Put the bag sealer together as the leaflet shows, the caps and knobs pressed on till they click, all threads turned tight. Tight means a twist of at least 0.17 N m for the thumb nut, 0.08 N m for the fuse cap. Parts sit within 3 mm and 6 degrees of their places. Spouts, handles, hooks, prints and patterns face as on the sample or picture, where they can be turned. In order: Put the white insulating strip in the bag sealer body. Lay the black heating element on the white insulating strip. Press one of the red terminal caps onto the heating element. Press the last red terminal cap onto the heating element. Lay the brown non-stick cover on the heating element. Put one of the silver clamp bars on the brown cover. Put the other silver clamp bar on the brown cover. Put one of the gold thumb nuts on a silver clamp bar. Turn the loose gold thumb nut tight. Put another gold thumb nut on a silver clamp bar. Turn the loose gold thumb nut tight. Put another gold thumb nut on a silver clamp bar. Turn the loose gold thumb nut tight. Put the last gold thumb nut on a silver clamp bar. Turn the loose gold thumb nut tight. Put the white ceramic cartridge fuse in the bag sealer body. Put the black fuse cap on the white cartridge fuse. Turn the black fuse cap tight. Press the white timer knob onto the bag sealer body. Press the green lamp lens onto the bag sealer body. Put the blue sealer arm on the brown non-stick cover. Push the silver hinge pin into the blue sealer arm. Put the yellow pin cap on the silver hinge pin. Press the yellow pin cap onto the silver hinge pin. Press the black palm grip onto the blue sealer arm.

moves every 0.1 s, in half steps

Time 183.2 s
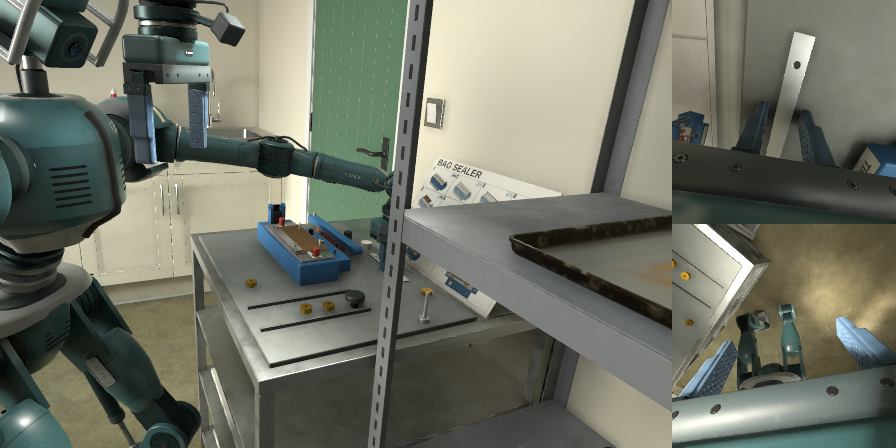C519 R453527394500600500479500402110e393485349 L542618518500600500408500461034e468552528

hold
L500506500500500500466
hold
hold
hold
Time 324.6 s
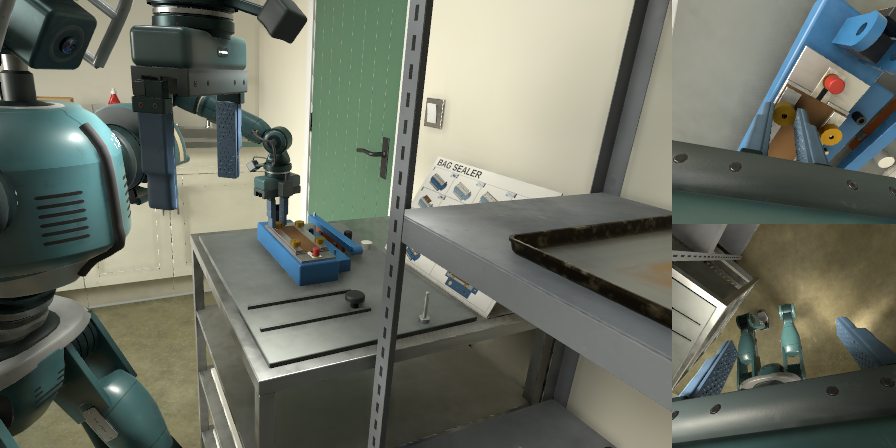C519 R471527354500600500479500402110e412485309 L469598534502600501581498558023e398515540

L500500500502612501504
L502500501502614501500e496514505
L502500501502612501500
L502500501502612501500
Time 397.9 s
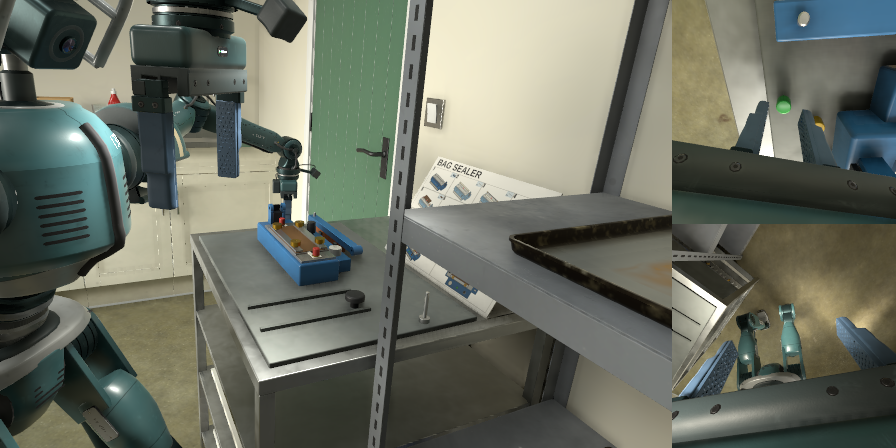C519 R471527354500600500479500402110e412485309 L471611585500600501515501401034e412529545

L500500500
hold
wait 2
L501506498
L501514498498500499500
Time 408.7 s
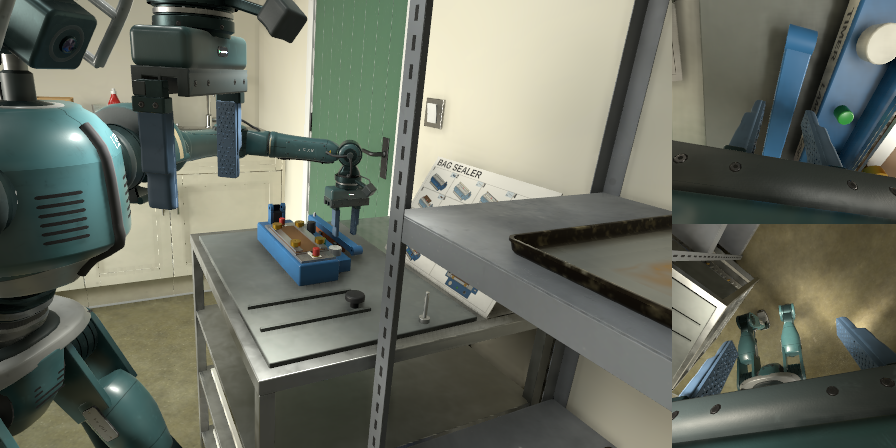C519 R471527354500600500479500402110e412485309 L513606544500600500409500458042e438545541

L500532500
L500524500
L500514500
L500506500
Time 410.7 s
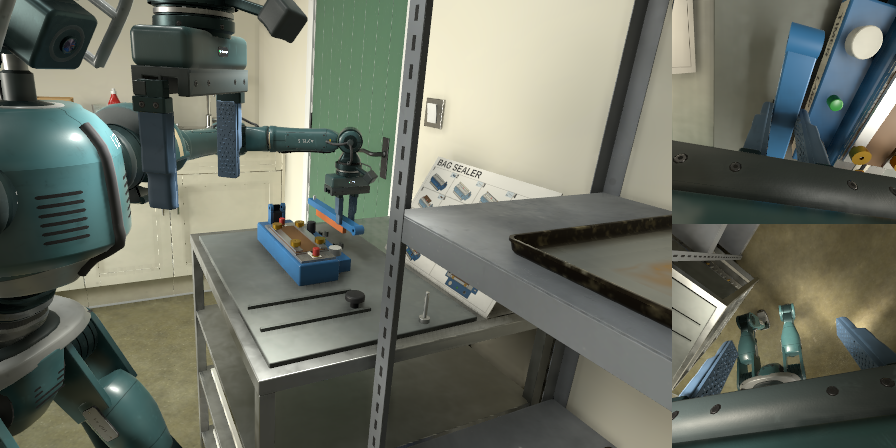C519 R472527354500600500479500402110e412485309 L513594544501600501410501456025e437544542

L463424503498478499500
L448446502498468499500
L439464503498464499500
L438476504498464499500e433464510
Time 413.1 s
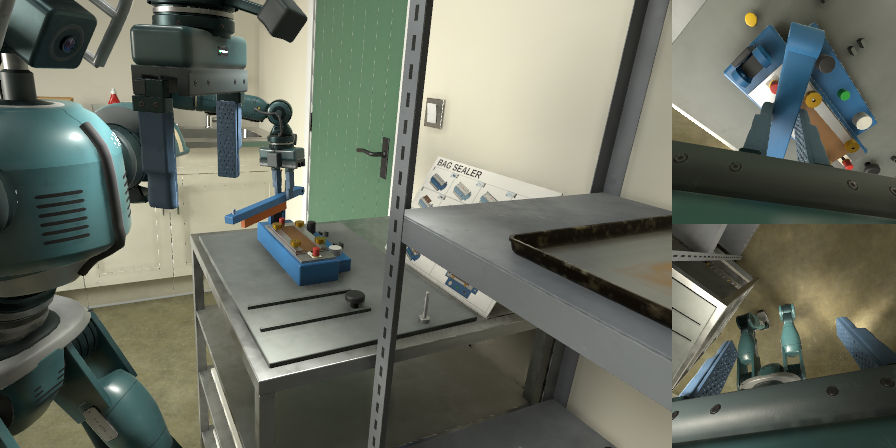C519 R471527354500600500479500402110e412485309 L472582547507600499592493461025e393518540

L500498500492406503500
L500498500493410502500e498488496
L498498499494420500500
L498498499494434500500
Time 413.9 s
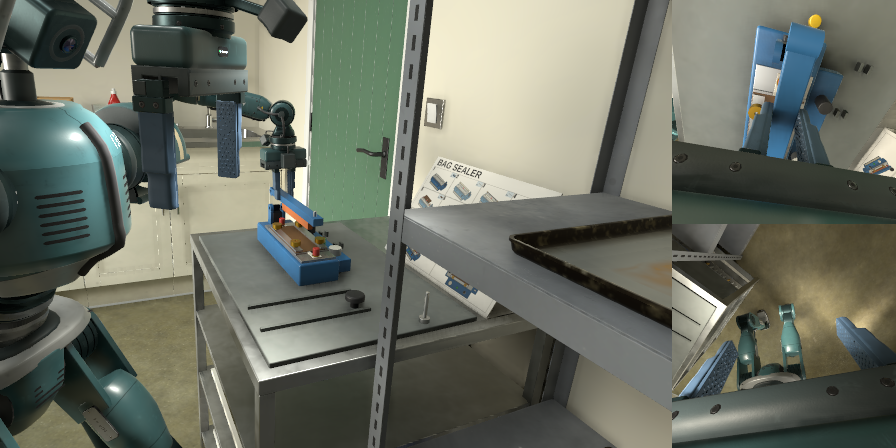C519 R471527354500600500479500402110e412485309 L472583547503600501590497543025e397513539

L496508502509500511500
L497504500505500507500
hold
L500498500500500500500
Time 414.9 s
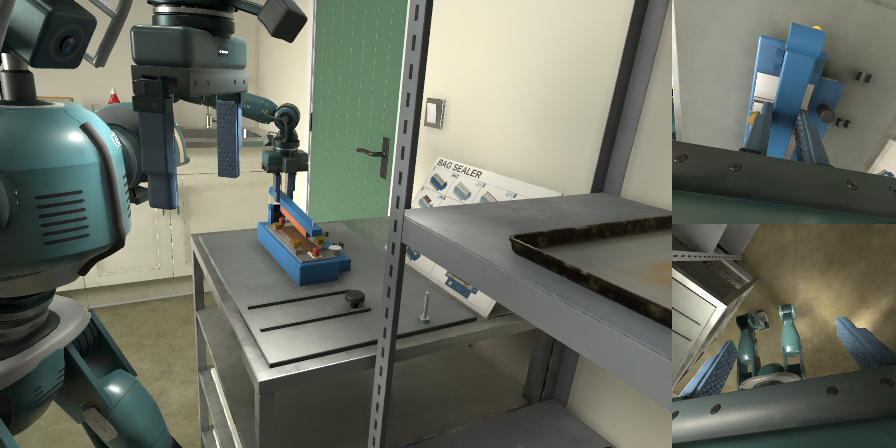C519 R471527354500600500479500402110e412485309 L472585548497600506590500543025e399513539

L500510500
L500512500
L500508497
L500506497
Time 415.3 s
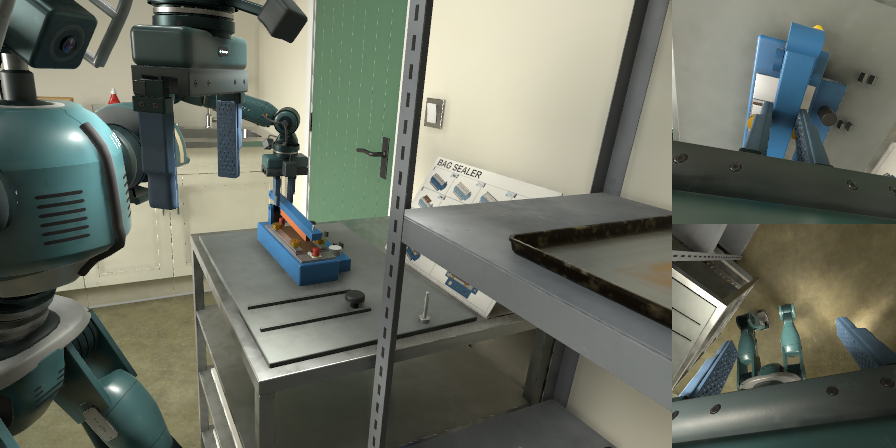C519 R471527354500600500479500402110e412485309 L472587548497600506590500543025e400513540

L500508500
L500506500
L500504500
hold
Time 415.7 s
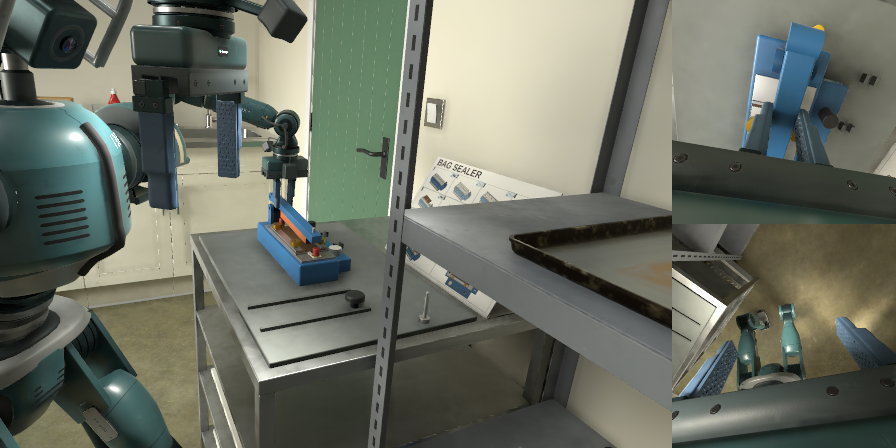C519 R471527354500600500479500402110e412485309 L472589548497600506590500543025e400513540

hold
hold
L501504498
L501510498
L500516500e505510504
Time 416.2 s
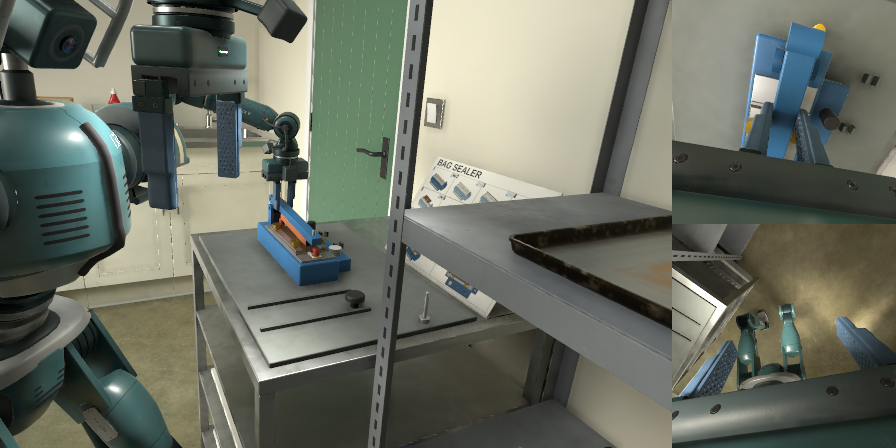C519 R471527354500600500479500402110e412485309 L472590548497600506590500543025e401513540

L500518500e505510504
L500522500e505510504
L500528500499500502500
hold
hold
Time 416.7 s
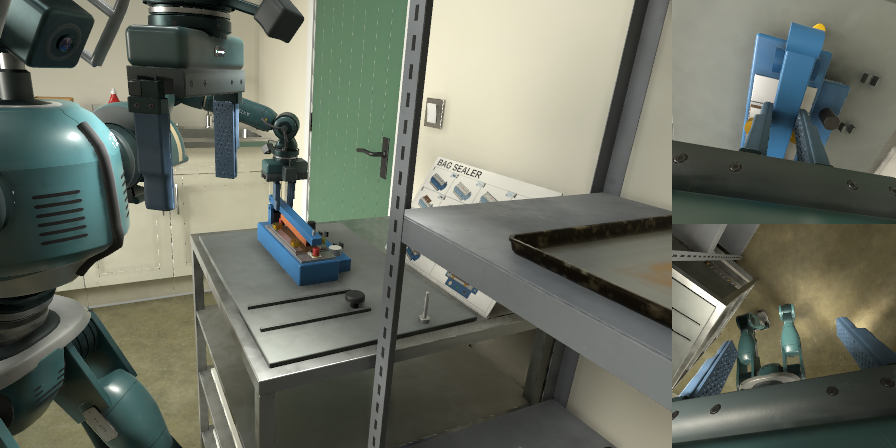C519 R471527353501600501479501402110e412484309 L472590547498600507590499543025e401514540

hold
L497520500
L497510500499502504500
L497498500
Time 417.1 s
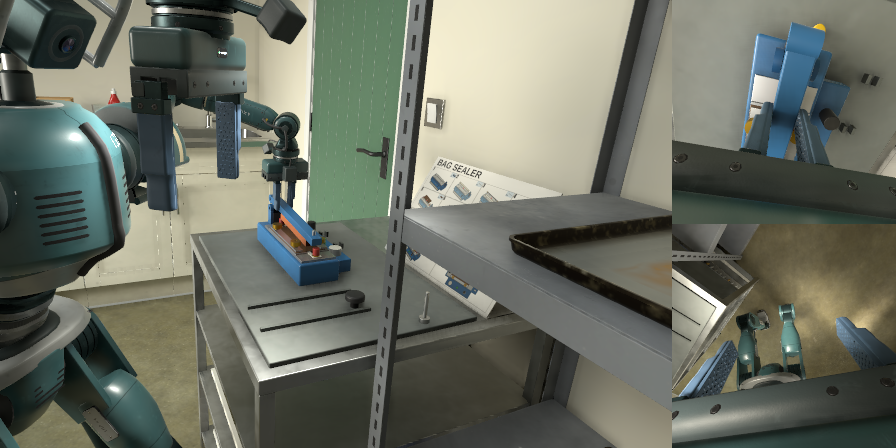C519 R471528354500600500479500402110e412485309 L472590548497600506590500543025e401514540

L498486499499502502500
L505478488494500498500
L511478478491500495500
L513484476490500494500
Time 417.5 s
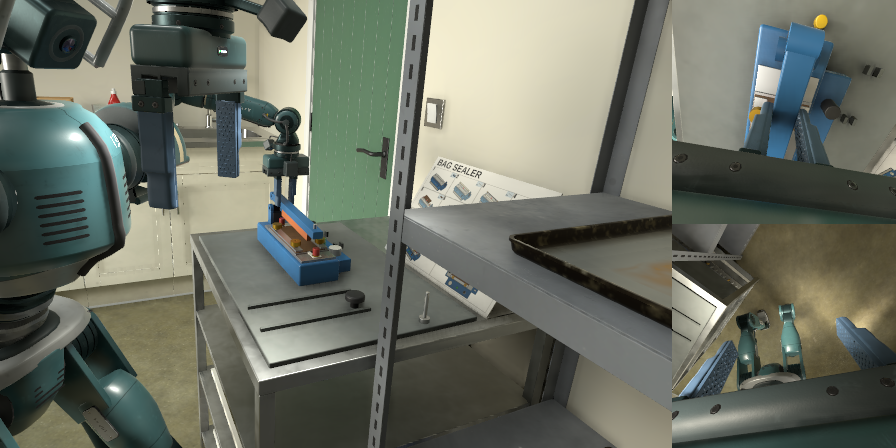C519 R471527354500600500479500402110e412485309 L473586545498600503591500542025e400514540

L509490481491500495500
L505494488494500498500
hold
hold
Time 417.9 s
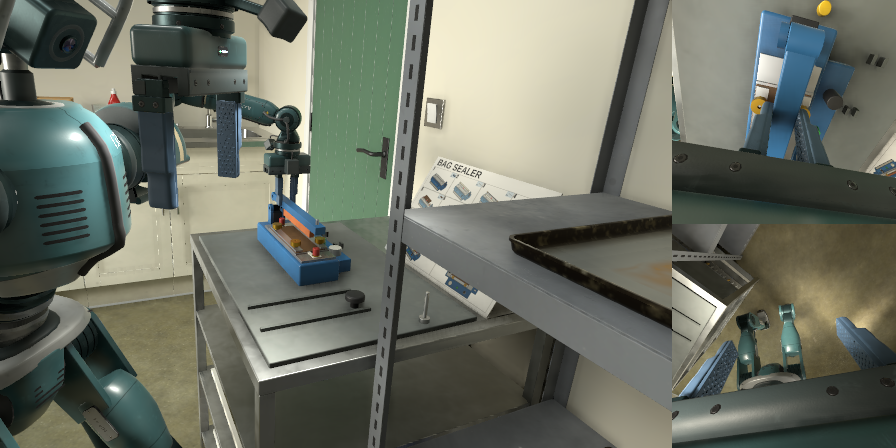C519 R471527354500600500479500402110e412485309 L474586543500600500591500543025e400515540

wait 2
L499504502
L499508502496502499500
L500510500496500499500
L501508498
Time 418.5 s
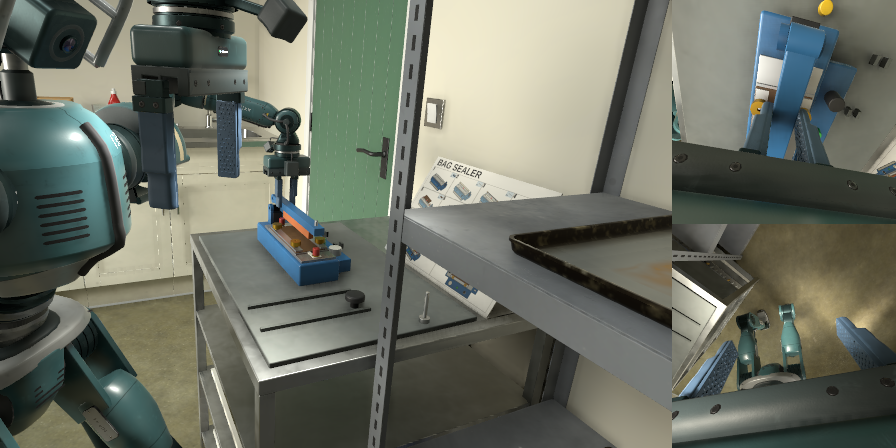C519 R471527354500600500479500402110e412485309 L474587543500600498591501542025e400515540

L500506500
L500506500
L500504500
L500504500
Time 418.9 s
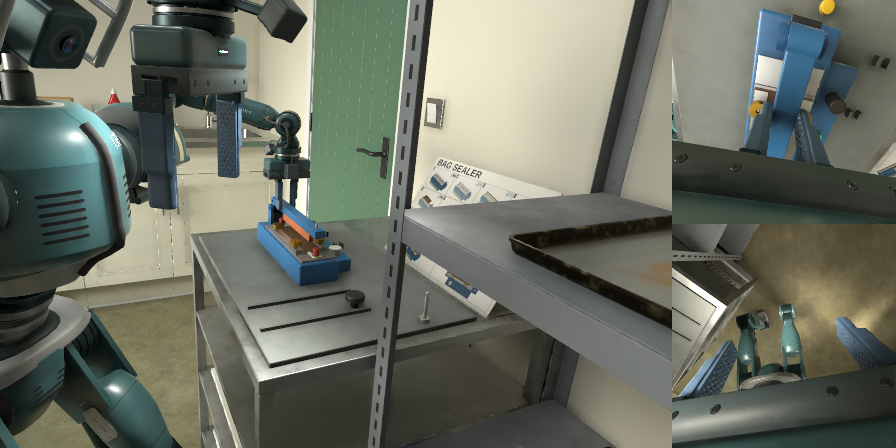C519 R471527354500600500479500402110e412485309 L474589543500600498591501543025e400515541

hold
hold
hold
L500502500
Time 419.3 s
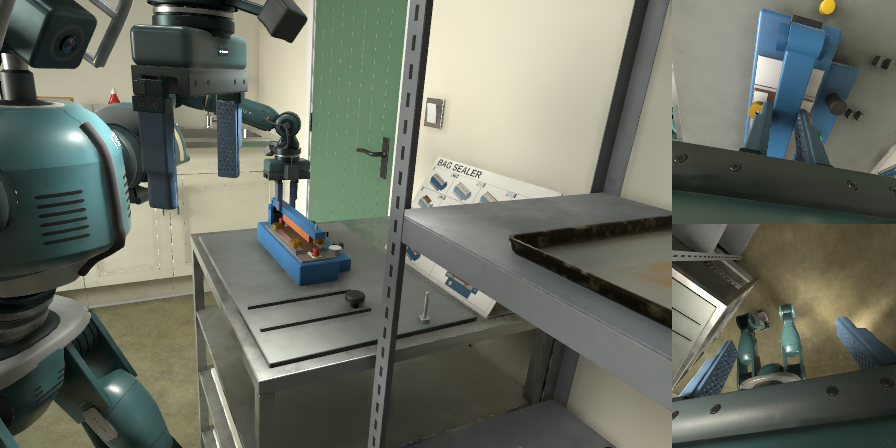C519 R471527354500600500479500402110e412485309 L474589543500600498591501543025e401515541

L500508500
L501516498
L501518498
L500516500
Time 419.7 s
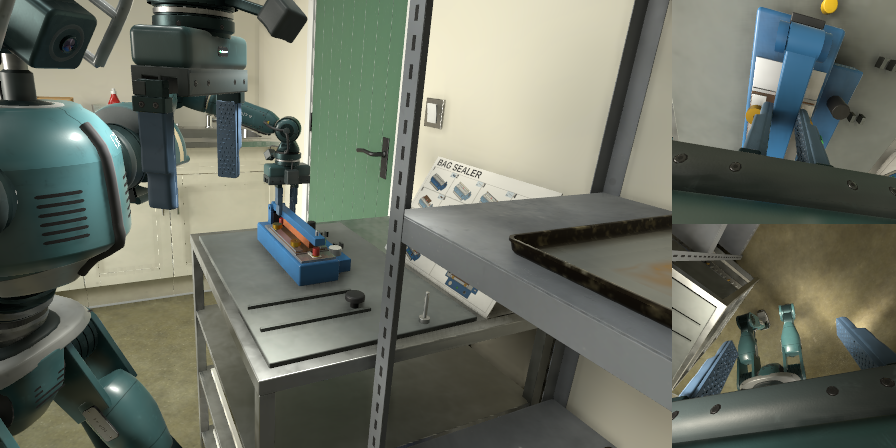C519 R471527354500600500479500402110e412485309 L474593543500600498591501543025e401516541

L500512500
L500506500
hold
hold
L500504500502500501510
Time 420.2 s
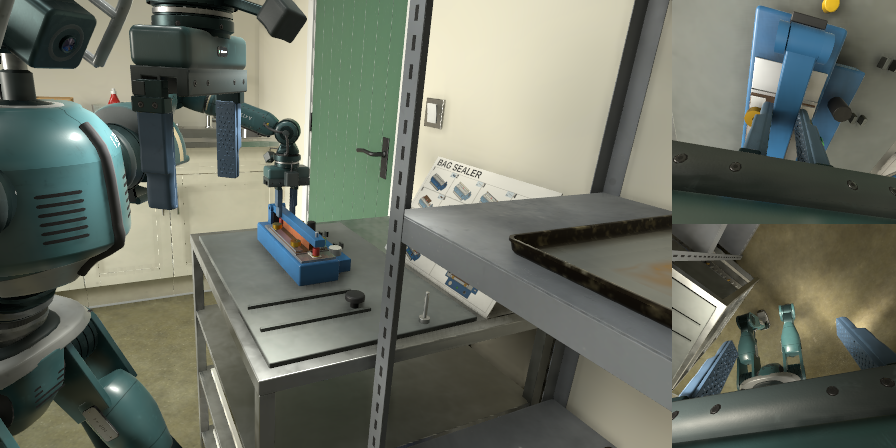C519 R471527354500600500479500402110e412485309 L474594543501600498590500543025e401516541

L500504500502500501508
hold
hold
hold
hold
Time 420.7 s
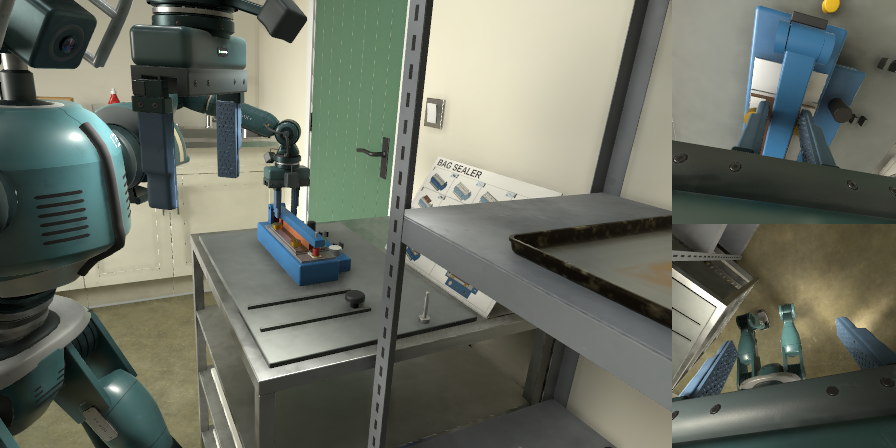C519 R471527354500600500479500402110e412485309 L474594543500600498590501543033e402516541

L500490500
L500478500
L500462500
L500452500e487498497
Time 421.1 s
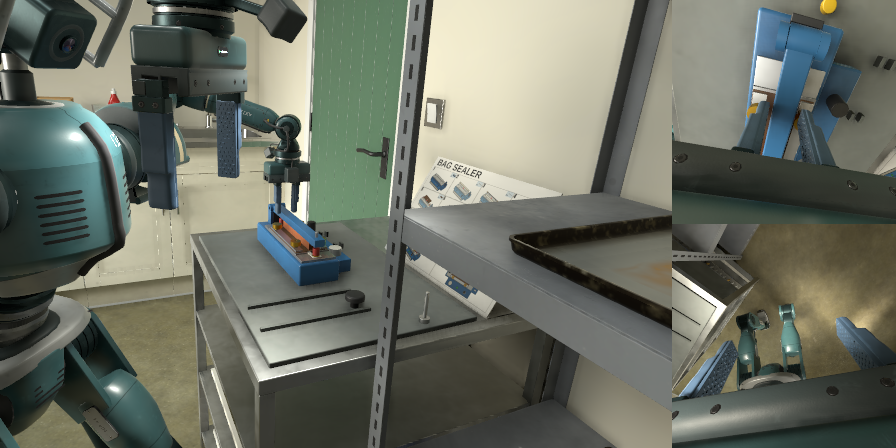C519 R471527354500600500479500402110e412485309 L474590543500600498590501543033e401515541

L500458500
L500472500
L500486500
hold
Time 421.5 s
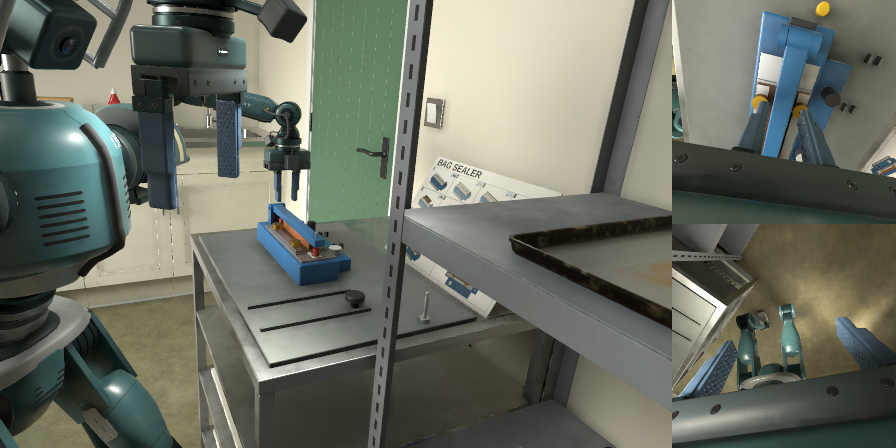C519 R471527354500600500479500402110e412485309 L474583543500600498590501543033e399515540

hold
hold
B500500503
B500500513
B500500528
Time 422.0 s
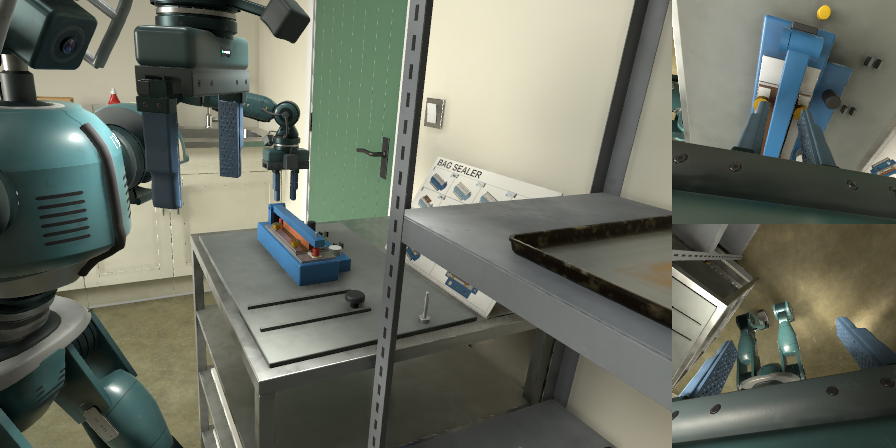C519 R472527355500600500480500402110e413485309 L472583544500600498590501544033e398515540

B500501543
B500501555
B500500564
B501500569
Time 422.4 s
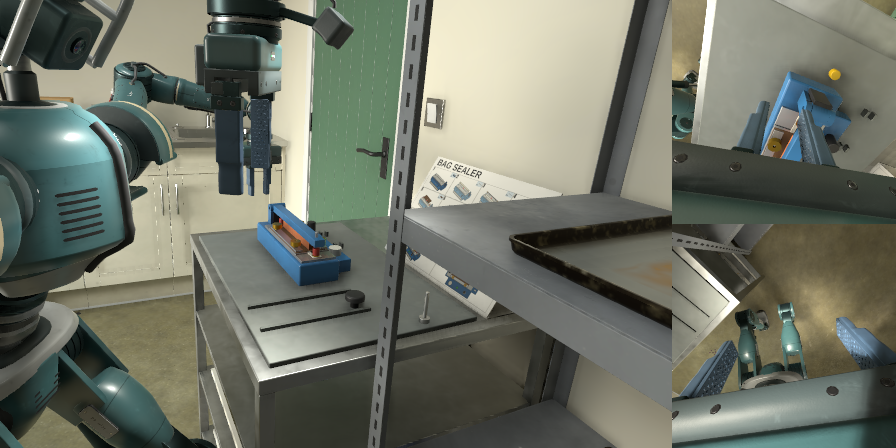C519 R481527369500600500496500400110e430485315 L451583556500600498582501557033e378515540

B501500572
L500500500 B501501572
B500501568
B500500562
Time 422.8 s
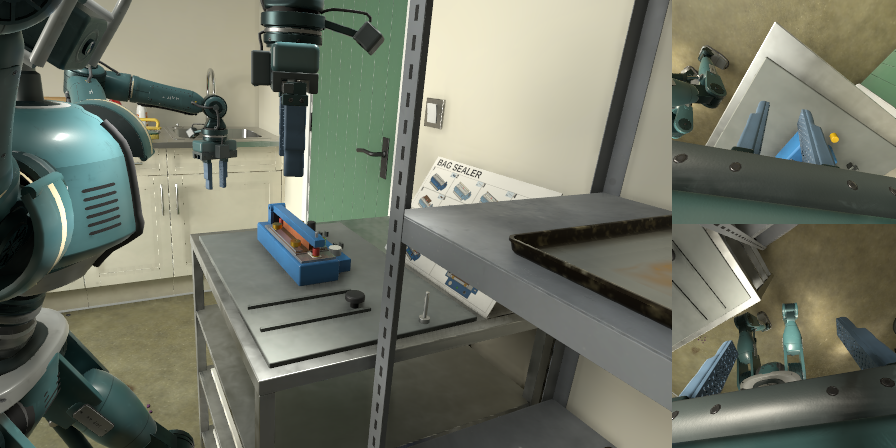C519 R489527390500600500517500402110e450485326 L419583567501600498568501574033e352515536

B500500553
B500500541
B500500527
B500500513
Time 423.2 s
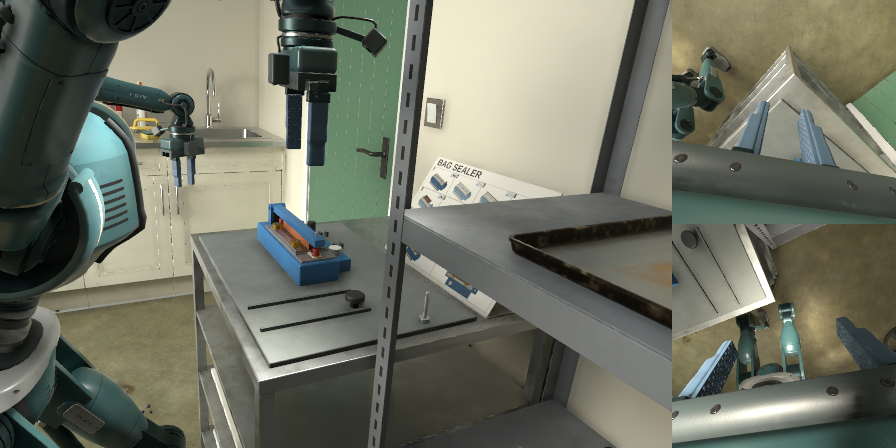C519 R491527404500600500530500405110e461485335 L399583569501600499558501582033e336515530

hold
hold
hold
hold
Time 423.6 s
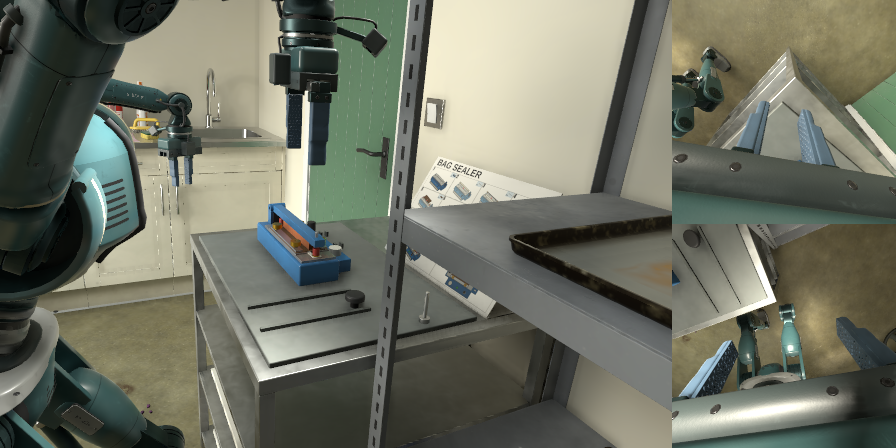C519 R491527404500600500531500405110e462485335 L399583569501600499557501582033e336515530

L503490497500502500500
L509480492501504498500
L526478483505512497500
L543480471508518497505
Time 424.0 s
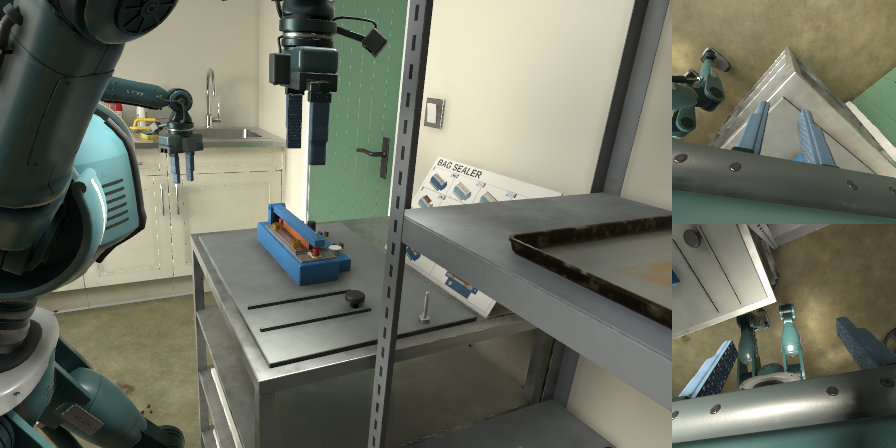C519 R491527404500600500531500405110e462485335 L401580567502600500561499580033e336514529

L558486460511526496500
L568492453515532495500
L573496449517534493500
L576498446515534495500e528528532
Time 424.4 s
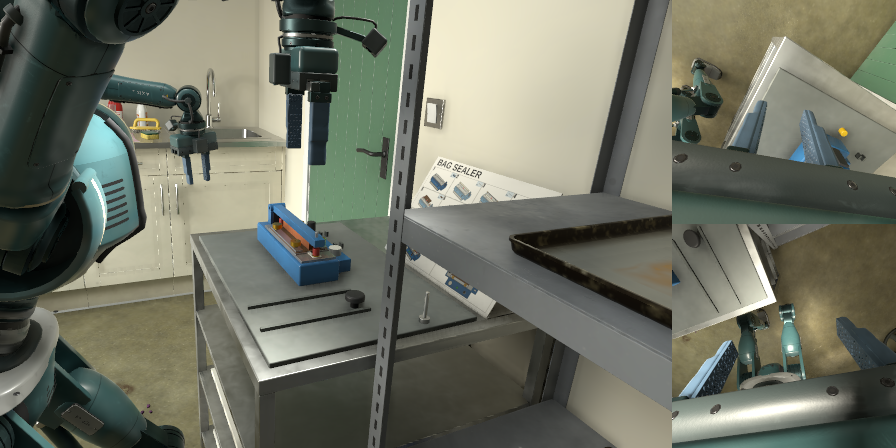C519 R491527404500600500531500405110e462485335 L415577558507599510576488564038e339516533

L577500448515534495500
L577500448514534493500
L574502448514534493500
L576504449517534493500
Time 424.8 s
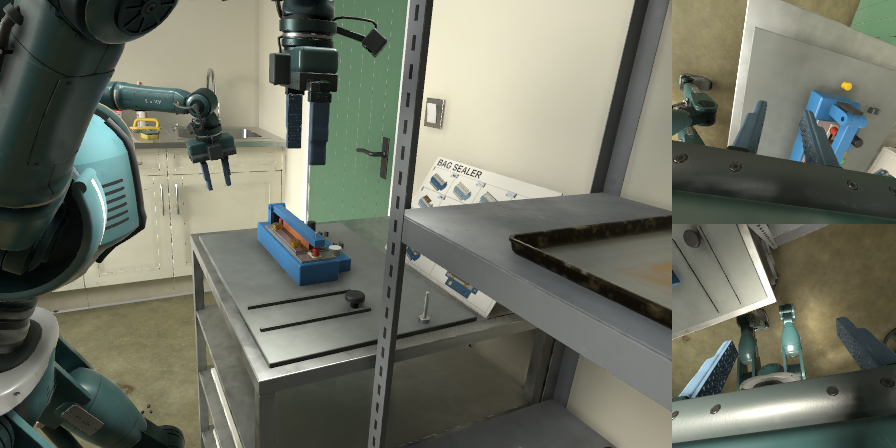C519 R491527404500600500531500405110e462485335 L432577546515597518589479540038e349524541

L577504448517534493500
L577504445515534495500
L577504445515534495500
L578504446514536493500e611604512
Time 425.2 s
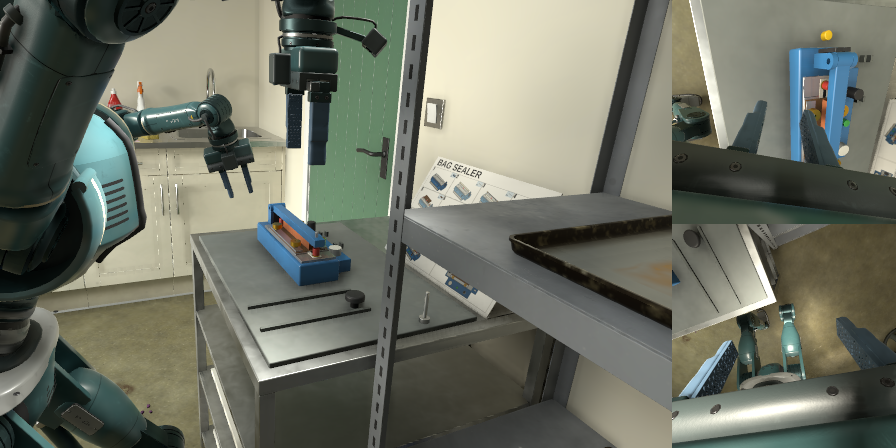C519 R491527404500600500531500405110e462485335 L448578534524594525595472514038e368546550

L580502445514536493500e605580501
L578502443517534493500e602552493
L578504443517534493500e591532489
L578504443515534495500e586514487
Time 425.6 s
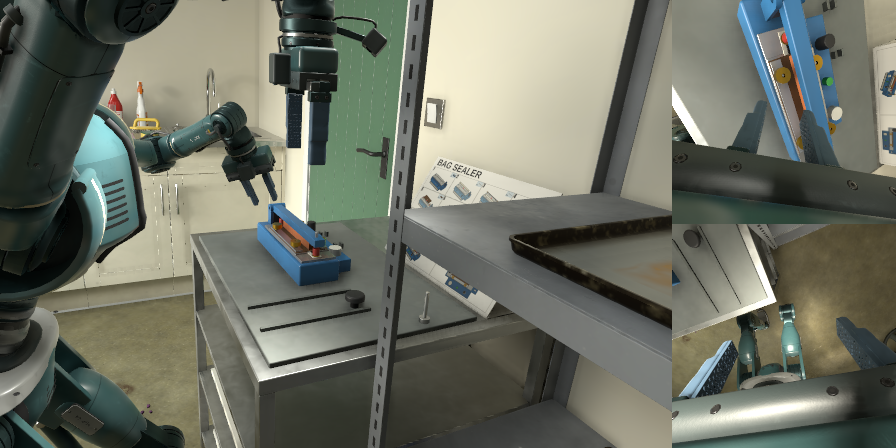C519 R491527404500600500531500405110e462485335 L466578522536589528593467485038e391559549

L575504444514534493500e574506485
L575502444515536492500e570510481
L577504445515536492500e570514474
L578504443515534495500e569512472
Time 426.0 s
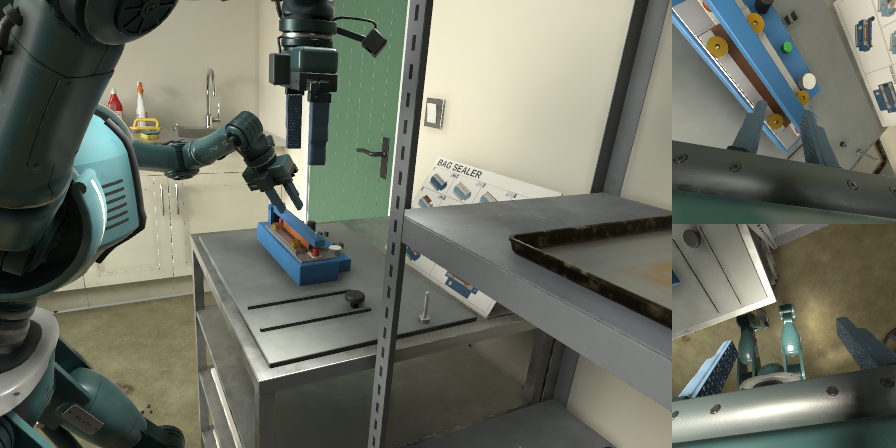C519 R491527404500600500531500405110e462485335 L482579510547584527584466458038e407561545

L577502442515534495500
L577502442515534492500
L575502444515534492500
L577502442514536493500
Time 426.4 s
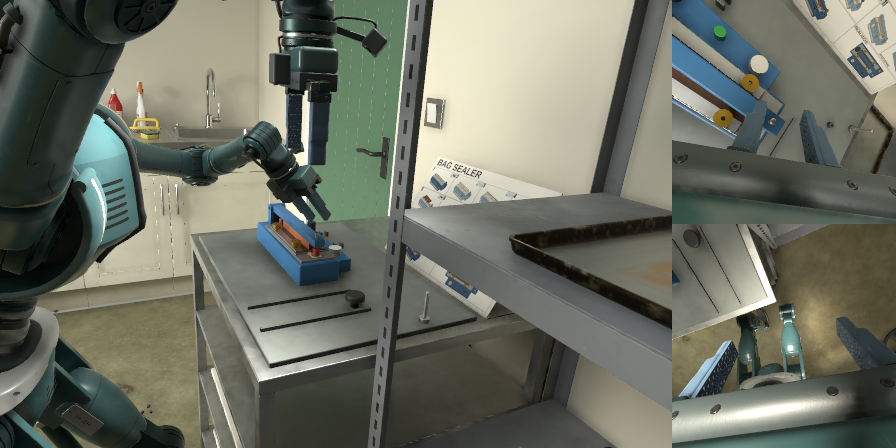C519 R491527404500600500531500405110e462485335 L499580497557579523569469434038e421563538

L577502442514536493500
L574504442514534493500
L575504441515534492500
L575504441515534492500
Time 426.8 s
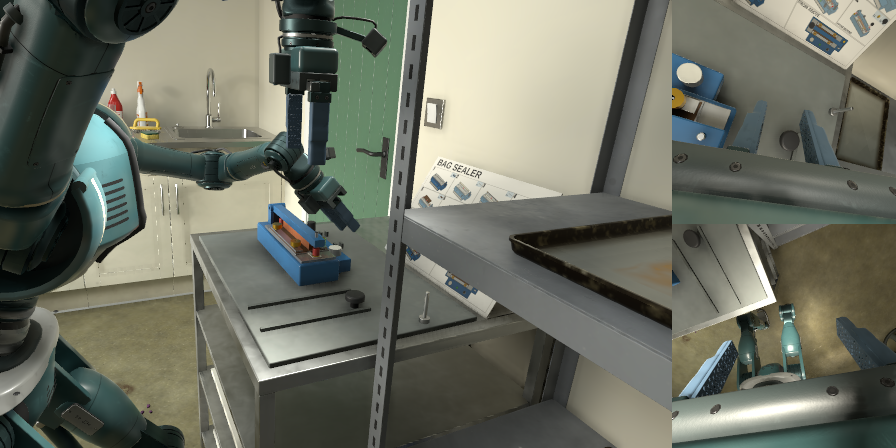C519 R491527404500600500531500405110e462485335 L515580484566573516548475416038e432563530

L577508442515534495500
L575510444515534495500
L574516442514534493500
L574520442514534493500
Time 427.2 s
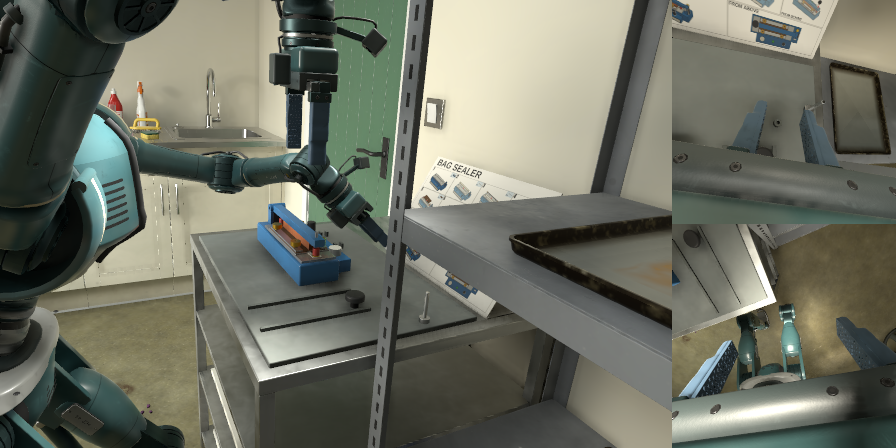C519 R491527404500600500531500405110e462485335 L532583472572569507523485404038e441562520

L574530442514534493500
L574540442514534493500
L566556449512532492500
L556570453511528494500
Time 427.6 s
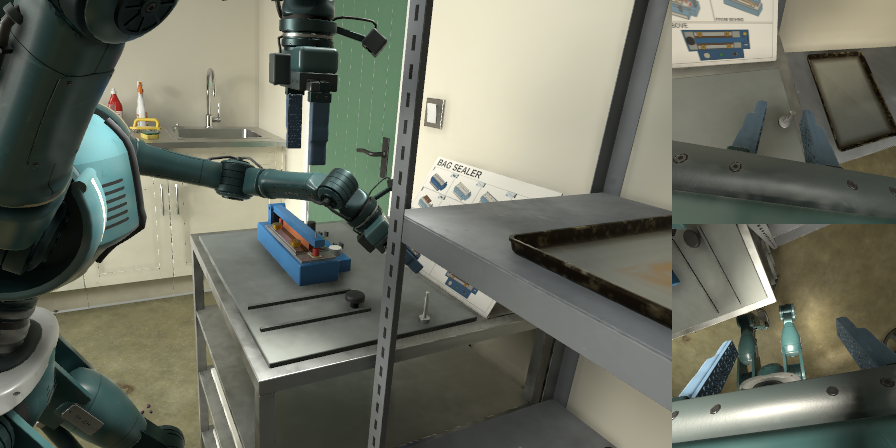C519 R491527404500600500531500405110e462485335 L547591459576565496498495400038e448563509

L538580469507518495500e512522462
L520580483503510497500
L507566495500504500500
L501544498
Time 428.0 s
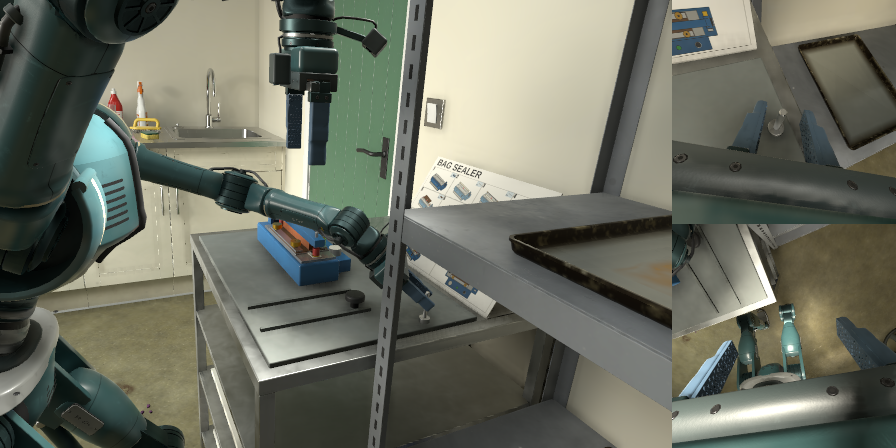C519 R491527404500600500531500405110e462485335 L553607454576564491489499401038e449568503

L500520500
hold
hold
hold
hold
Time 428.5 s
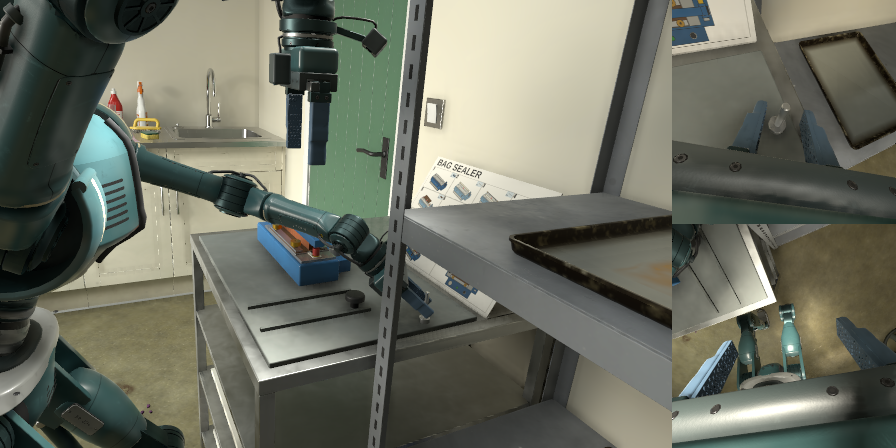C519 R491527404500600500531500405110e462485335 L553610454576564491489499401038e449570502

L500508503
L499516504
L499524504
L500526503
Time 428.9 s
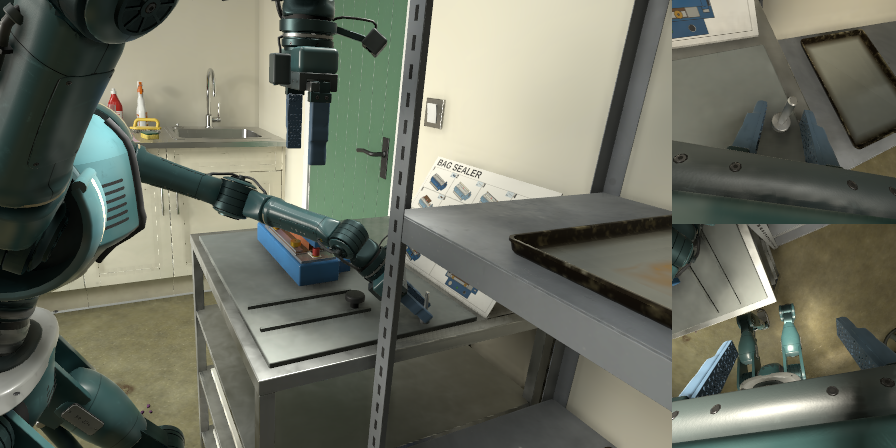C519 R491527404500600500531500405110e462485335 L553612455576564491489499401038e449571502

L500522500501500498500
L500514500
L500506500
hold
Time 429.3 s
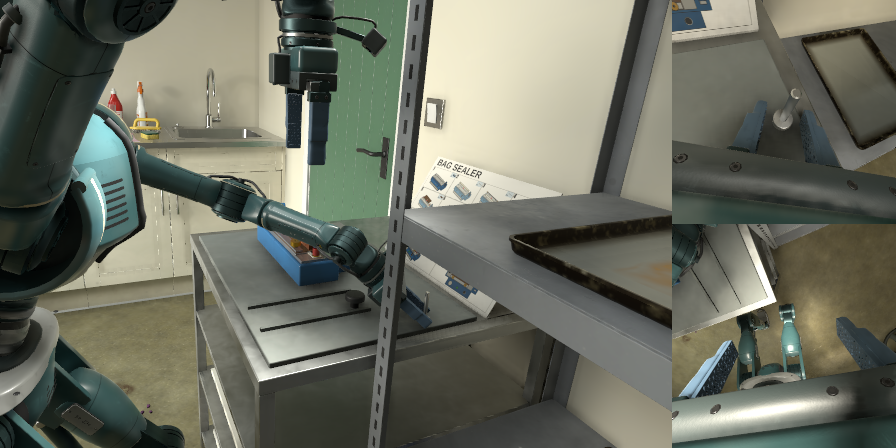C519 R491527404500600500531500405110e462485335 L553615455577563491489499401038e448572501

L499506502500500500462
hold
hold
hold
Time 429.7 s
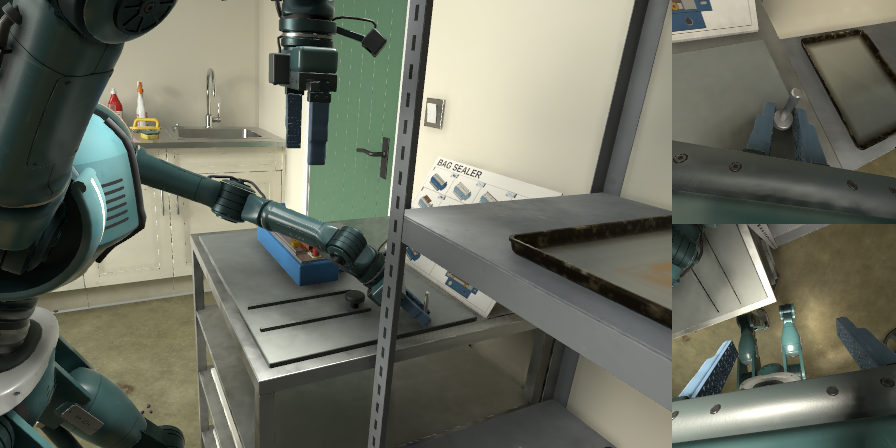C519 R491527404500600500531500405110e462485335 L553615455577563491489499401021e448573501

hold
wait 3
L502492501
L502476501
L502442501
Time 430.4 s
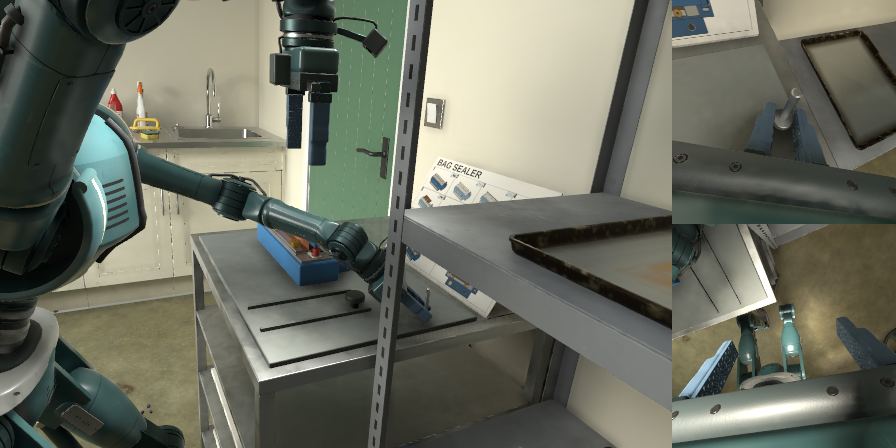C519 R491527404500600500531500405110e462485335 L553612455577564491489499401020e448572502

L500418503
L495414509504504501500
L489422519510510504500
L481438534517516504500
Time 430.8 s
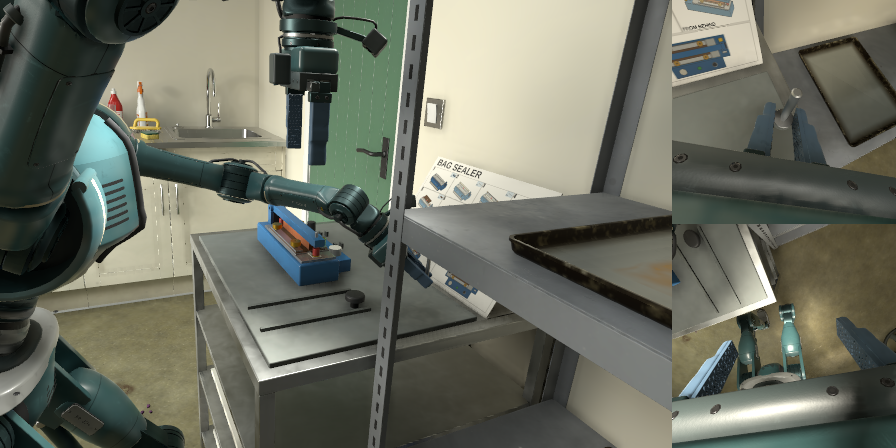C519 R491527404500600500531500405110e462485335 L551594458575565491484505401020e449563507

L472458545523522504500
L470474550526526504500
L470482553526526504500e474468551
L468490555527526505500
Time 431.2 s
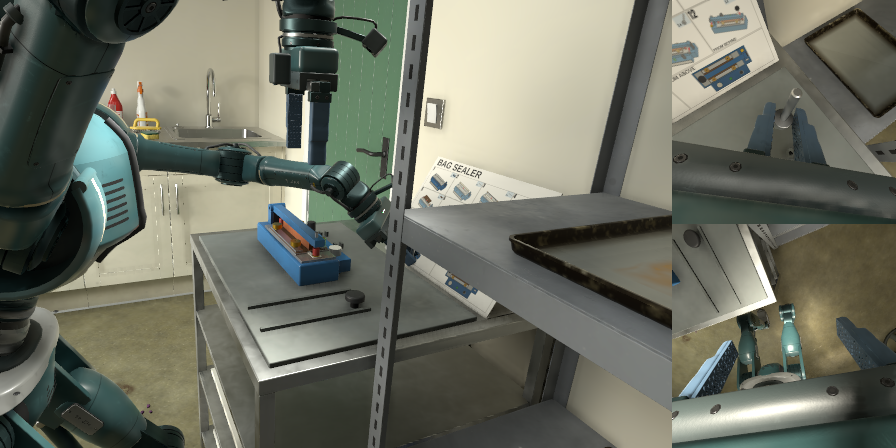C519 R491527404500600500531500405110e462485335 L545589469572569490466523409020e445556518

L468492552526526507500
L468496552526526507500
L470496553527528505500
L468500555527528505500
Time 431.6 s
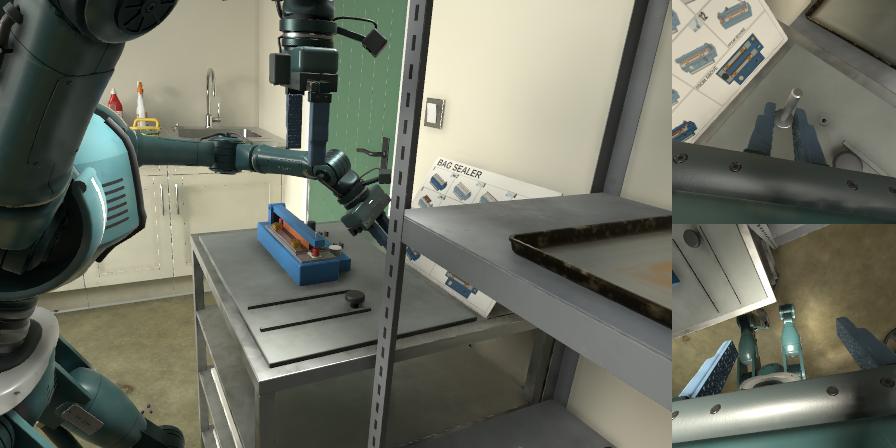C519 R491527404500600500531500405110e462485335 L538588481567573491448538424020e439552526

L468500555527526505500
L468502555526526504500
L468500555526526504500
L468502555527526505500
